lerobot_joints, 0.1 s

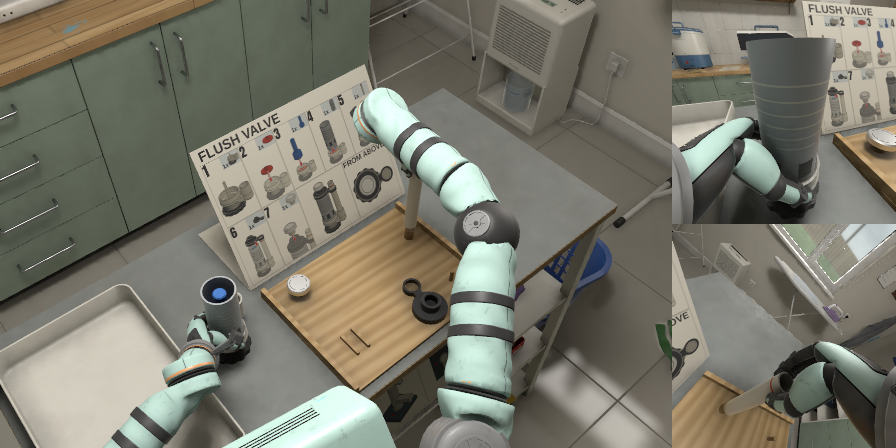R joints 126 76 -125 55 -128 112 -120, 555 -588 205, 0 1 -100, -20 -98 -1, 20, tips 13 23 104, 20 55 105, 5 55 105. L joints 76 18 -57 89 47 -72 124, 574 -153 48, 7 -68 -73, -99 -10 0, 63, tips 13 -2 105, 18 -77 105, 3 -77 105. Torso joints 182. Base. Camera -89 132 1129, 51 -42 -75, -63 -78 0
{"right_j1.pos": 125.9, "right_j2.pos": 76.1, "right_j3.pos": -124.9, "right_j4.pos": 55.4, "right_j5.pos": -128.4, "right_j6.pos": 111.9, "right_j7.pos": -120.4, "right_grip.pos": 24, "right_thumb_x.pos": 12.9, "right_thumb_y.pos": 23.1, "right_thumb_z.pos": 104.0, "right_index_x.pos": 19.8, "right_index_y.pos": 55.4, "right_index_z.pos": 105.3, "right_middle_x.pos": 5.0, "right_middle_y.pos": 55.2, "right_middle_z.pos": 105.0, "left_j1.pos": 76.0, "left_j2.pos": 18.4, "left_j3.pos": -56.5, "left_j4.pos": 88.8, "left_j5.pos": 47.1, "left_j6.pos": -72.3, "left_j7.pos": 123.7, "left_grip.pos": 78, "left_thumb_x.pos": 13.2, "left_thumb_y.pos": -1.6, "left_thumb_z.pos": 104.6, "left_index_x.pos": 17.6, "left_index_y.pos": -77.0, "left_index_z.pos": 105.4, "left_middle_x.pos": 3.3, "left_middle_y.pos": -76.8, "left_middle_z.pos": 105.4, "t1.pos": 181.5, "forward.pos": 0.0, "left.pos": 0.0, "turn_left.pos": 0.0}

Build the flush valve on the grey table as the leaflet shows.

{"right_j1.pos": 126.2, "right_j2.pos": 75.7, "right_j3.pos": -125.1, "right_j4.pos": 54.5, "right_j5.pos": -128.4, "right_j6.pos": 112.3, "right_j7.pos": -121.3, "right_grip.pos": 6, "right_thumb_x.pos": 13.8, "right_thumb_y.pos": 32.6, "right_thumb_z.pos": 101.6, "right_index_x.pos": 19.1, "right_index_y.pos": 50.9, "right_index_z.pos": 103.6, "right_middle_x.pos": 4.7, "right_middle_y.pos": 51.1, "right_middle_z.pos": 103.9, "left_j1.pos": 76.1, "left_j2.pos": 18.5, "left_j3.pos": -56.5, "left_j4.pos": 88.8, "left_j5.pos": 47.2, "left_j6.pos": -72.3, "left_j7.pos": 123.7, "left_grip.pos": 59, "left_thumb_x.pos": 14.2, "left_thumb_y.pos": -22.6, "left_thumb_z.pos": 103.6, "left_index_x.pos": 16.7, "left_index_y.pos": -62.8, "left_index_z.pos": 105.4, "left_middle_x.pos": 4.0, "left_middle_y.pos": -69.6, "left_middle_z.pos": 105.2, "t1.pos": 181.5, "forward.pos": 0.1, "left.pos": 0.1, "turn_left.pos": 0.0}
